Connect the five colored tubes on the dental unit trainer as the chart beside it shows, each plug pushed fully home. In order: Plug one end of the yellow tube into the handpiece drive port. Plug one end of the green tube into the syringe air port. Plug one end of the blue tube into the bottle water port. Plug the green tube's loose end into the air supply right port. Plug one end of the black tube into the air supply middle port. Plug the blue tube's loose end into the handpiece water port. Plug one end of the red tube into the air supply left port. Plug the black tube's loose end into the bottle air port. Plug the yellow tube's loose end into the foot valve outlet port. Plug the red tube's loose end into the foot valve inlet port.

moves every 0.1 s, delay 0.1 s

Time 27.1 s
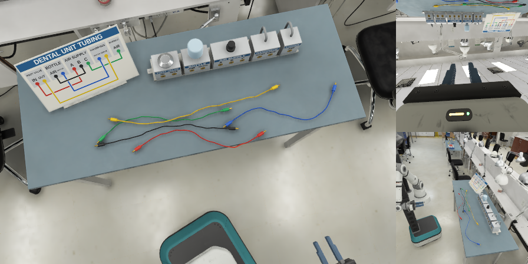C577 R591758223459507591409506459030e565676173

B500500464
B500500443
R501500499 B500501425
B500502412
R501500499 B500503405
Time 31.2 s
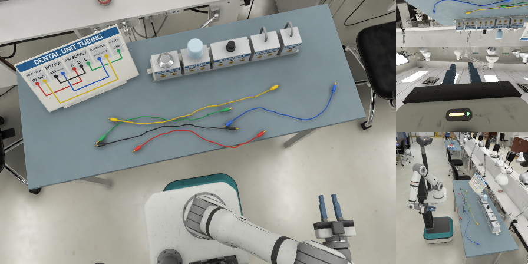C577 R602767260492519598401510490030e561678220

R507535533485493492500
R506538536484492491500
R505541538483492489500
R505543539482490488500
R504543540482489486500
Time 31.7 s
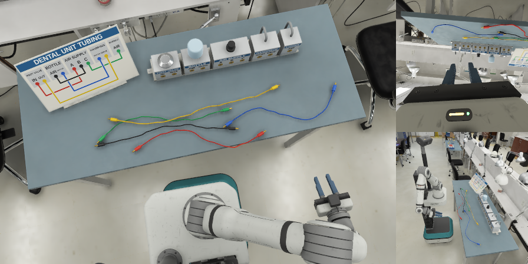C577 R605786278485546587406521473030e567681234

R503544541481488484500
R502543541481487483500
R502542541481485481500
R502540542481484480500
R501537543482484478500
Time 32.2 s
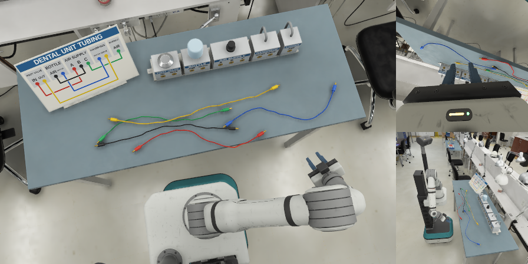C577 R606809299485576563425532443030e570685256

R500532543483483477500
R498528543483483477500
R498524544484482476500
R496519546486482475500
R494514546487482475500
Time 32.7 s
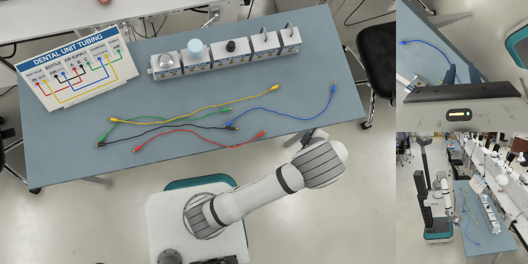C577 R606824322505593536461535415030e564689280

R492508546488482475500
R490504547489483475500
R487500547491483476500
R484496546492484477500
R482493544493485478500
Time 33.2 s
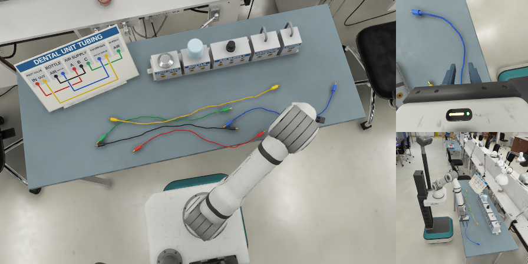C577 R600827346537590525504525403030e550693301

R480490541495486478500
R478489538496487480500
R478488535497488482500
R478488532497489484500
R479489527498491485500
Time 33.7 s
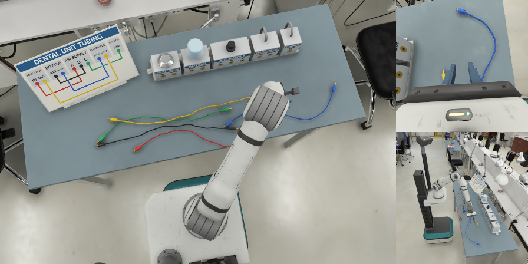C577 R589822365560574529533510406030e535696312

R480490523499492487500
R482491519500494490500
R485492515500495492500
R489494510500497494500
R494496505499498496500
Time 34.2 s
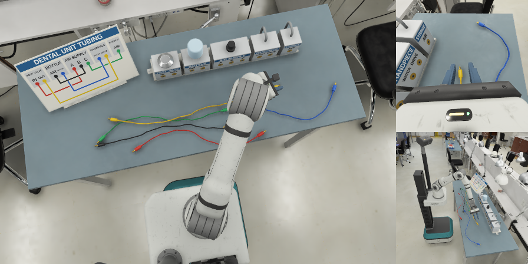C577 R580818376570562535544501410030e526698317

R498498502
hold
R500500500
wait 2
R500504500
R500508500501500501500
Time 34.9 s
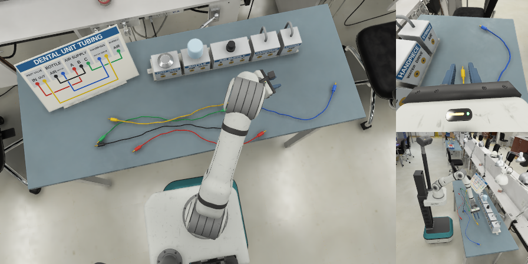C577 R579817377571561536545500411030e526699318

R500516500
R500521499
R499521500
R499515500500499500500
R500508500
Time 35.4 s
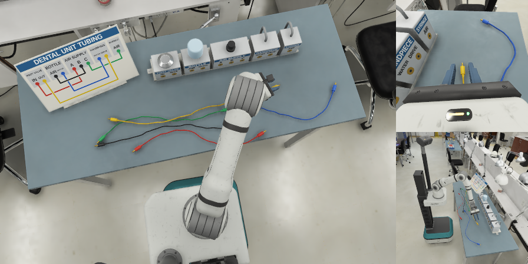C577 R579826377570561536545501411030e527705322

hold
hold
hold
hold
R502507501500501500500
R504514503
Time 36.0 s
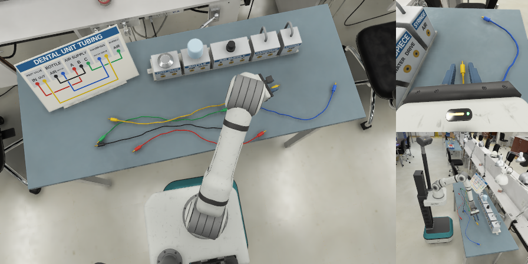C577 R579827377570561537546501411030e527707323

R505520503
R505520502500501500492
R503517501
R502512501
R500507500
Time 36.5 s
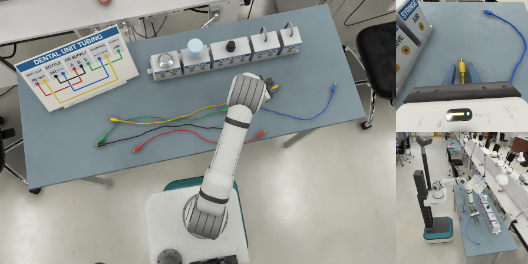C577 R581836378571561535544500410026e529715326

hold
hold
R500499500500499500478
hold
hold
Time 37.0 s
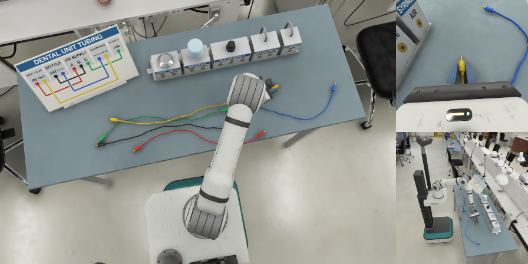C577 R581837378571561536545500411014e530715327

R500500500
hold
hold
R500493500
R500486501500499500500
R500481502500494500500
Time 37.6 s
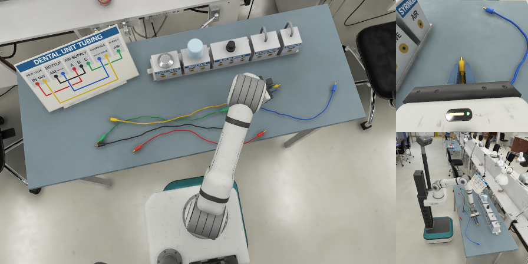C577 R581835378570561536546500411013e529713326

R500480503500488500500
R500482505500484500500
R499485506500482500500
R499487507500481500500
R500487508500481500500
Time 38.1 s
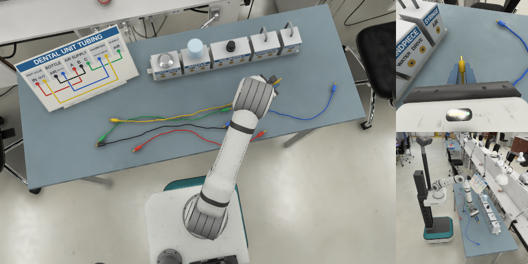C577 R581826381558561554568500426014e534705319

R500488508500481500500
R500489510501480500500
R500491511500480501500
R501493512500481501500
R501495513500481500500
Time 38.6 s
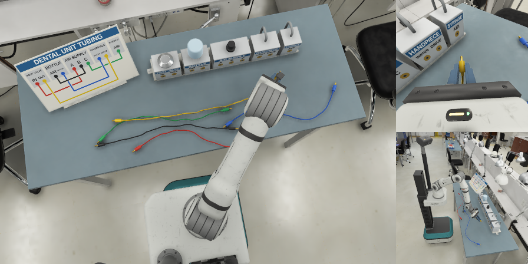C577 R581821386537561570588500453014e542701313

R501498514501481500500
R500501513500480500500
R499504513500480500500
R498505512500480500500
R497506512500481501500
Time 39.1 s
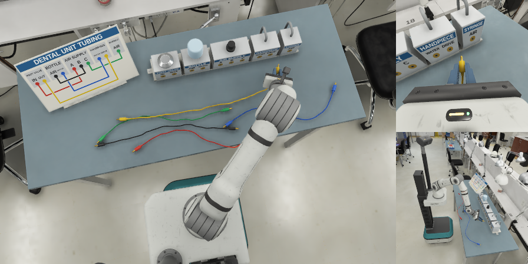C577 R581822392512561578599500485014e550705311

R496507511500481501500
R495508511500481500500
R495509511500481500500
R495508512501483500500
R495508511500489500500
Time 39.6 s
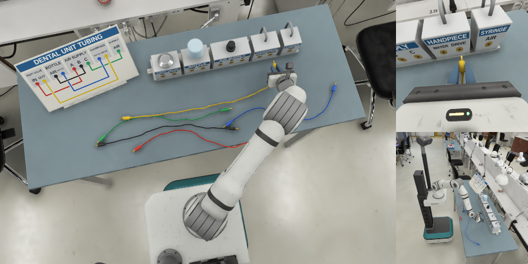C577 R580826398487561578599500517014e556714312

R496506511500494500500
R497503508
hold
hold
hold
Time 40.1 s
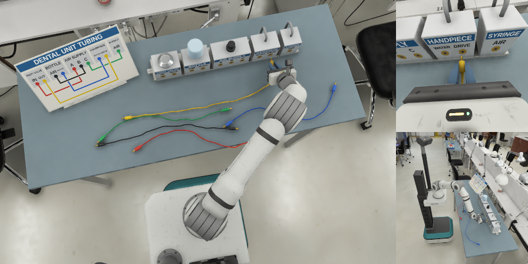C577 R578828402483561577598500522014e557717314

hold
hold
hold
hold
R500500501498500500500
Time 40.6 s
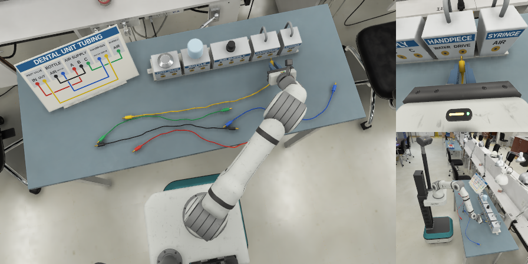C577 R578828402483561577598500522014e557717314

R500500502495500499500
R501500503491499498500
R501501503489499497500
R501501502490500498500
R501500502493500498500
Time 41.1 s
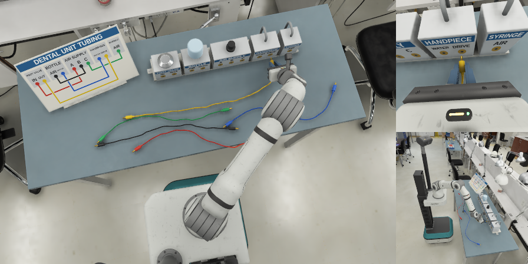C577 R579828403484572568597500522014e554715315

R501500501496500499500
R501500500
hold
hold
hold
R499499504
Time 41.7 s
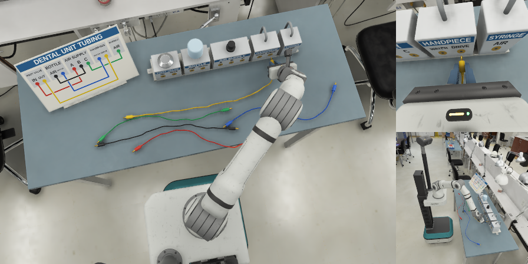C577 R579828403485574565597500522014e554715315

R498498508
R498499510
R498500509
R498500509
R498500510
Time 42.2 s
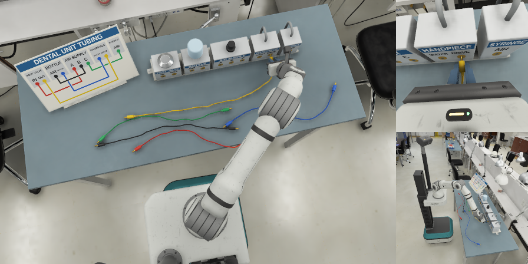C577 R578828407485574565597500522014e552717317

R497499513501500500500
R496499516502499500500
R496499517503500501500
R495499520504500501500
hold
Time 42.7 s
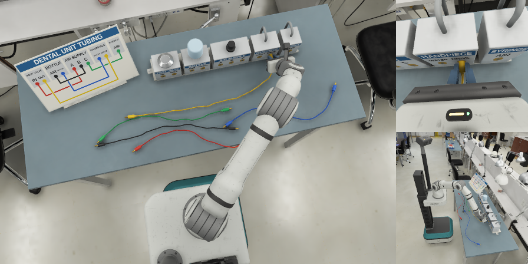C577 R578828410485574565598500522014e552719318

R496499516
hold
hold
R498500508502499500500
R499500503501499500500
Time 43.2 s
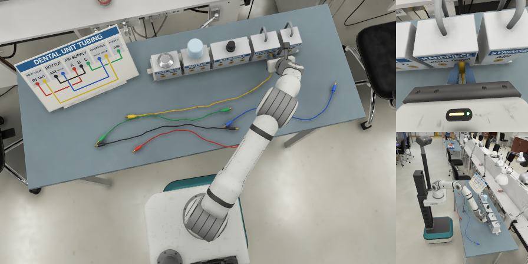C577 R578828411485574566597500522014e552719318

R500500500500500500500
R500500498500500500510
R500500498500500500507
hold
hold
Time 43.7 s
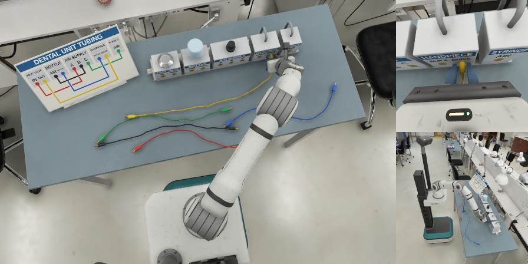C577 R578828410485574565597500522021e552718318

hold
hold
R501494496500500500509
R500488490
R494483480501503500500
R486483471501507500500
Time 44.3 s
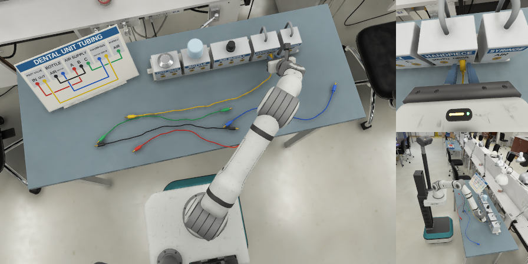C577 R577824406486574566598500521030e551713315

R481487470502513500500
R480493475502517500500
R481498478502519500500
R482499480501520500500
R483499480501520500500
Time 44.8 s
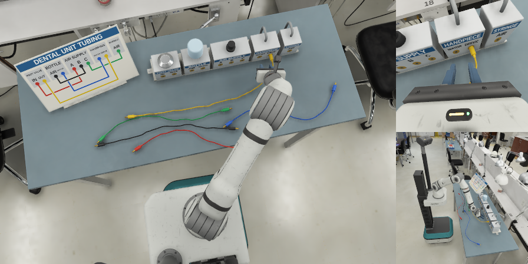C577 R567821393505572570600500493030e541699312

R483500480502520499500
R483501480502520499500
R482501480501520499500
R482500480501520499500
R481501480502520499500
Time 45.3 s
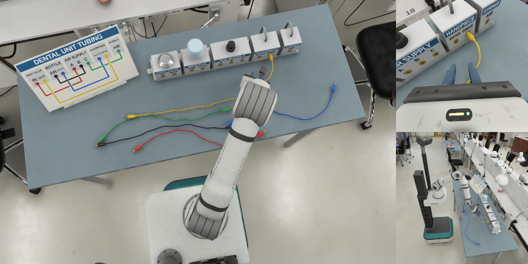C577 R557821383529570566592500460030e529694313

R481501479502520499500
R481501479501520499500
R481501479501520498500
R480502479501520498500
R480503479501520498500
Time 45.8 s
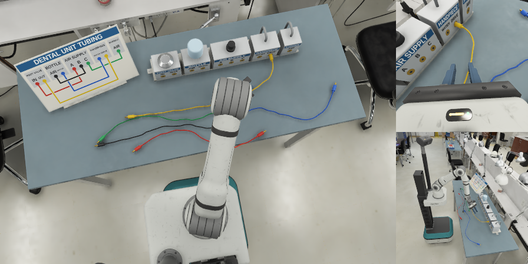C577 R547822372551567554572500431030e513694316

R480502479501520499500
R480503479501520499500
R479503478501520498500
R479504478501519498500
R478504478501519498500
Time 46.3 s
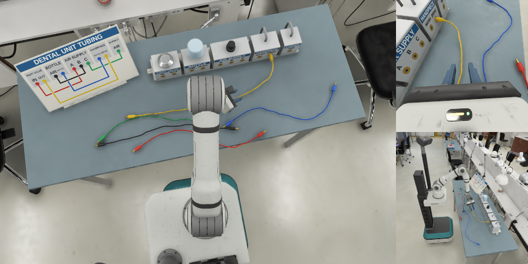C577 R536824362568564534545500411030e497696319

R476506476500518498500
R475507476500516498500
R478507481500510499500
R485506486500505500500
R492504492
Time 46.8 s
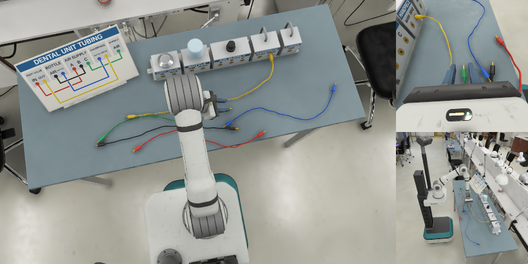C577 R525827352576563519524500403030e485700320

hold
hold
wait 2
R501504501
R502510502
R504516503
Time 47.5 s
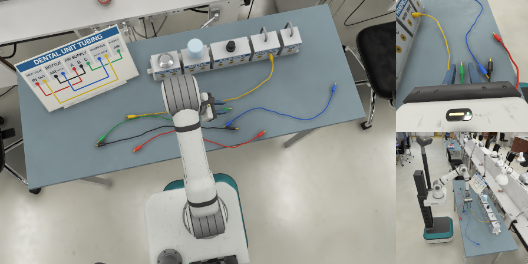C577 R525828351576563518523500403030e484702321

R504519502
R504518501
R502514501500500500492
R501510501
R501507500
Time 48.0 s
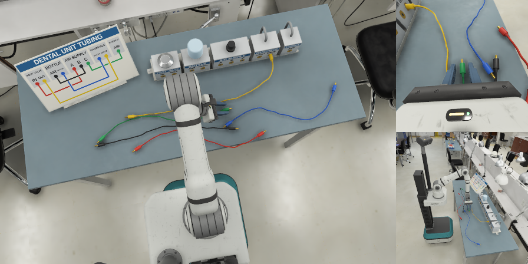C577 R526837352576563518523500403027e484709326

R501504500
hold
hold
R499500500500500500478
hold
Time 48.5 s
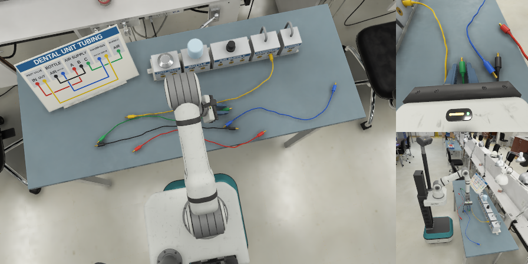C577 R526838352576563518523500403018e485710326

hold
hold
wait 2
R502493500
R504484502500499500500
R514475508500496500500
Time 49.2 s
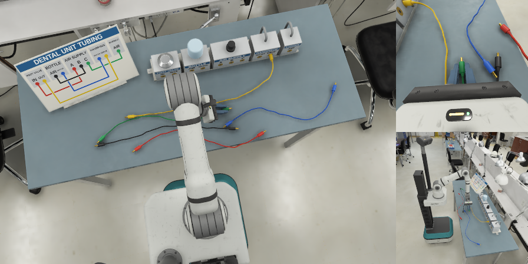C577 R527837352576563518524500403014e485708325

R525471514500492500500
R532475518500487500500
R533482520500483500500
R532488520501481500500
R532491520501481500500
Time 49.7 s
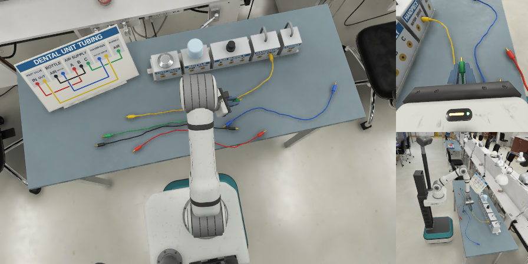C577 R540825360570563533543500410014e501698320

R531493520500480500500
R531494521500480500500
R531495521500480500500
R531496521501480501500
R530497520500480501500
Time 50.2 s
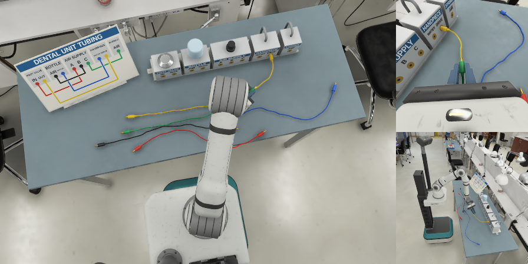C577 R556822371555563555571500429014e521695316

R530497520500480500500
R530498520500480500500
R530499520501480500500
R529499520501480500500
R528500520501480500500
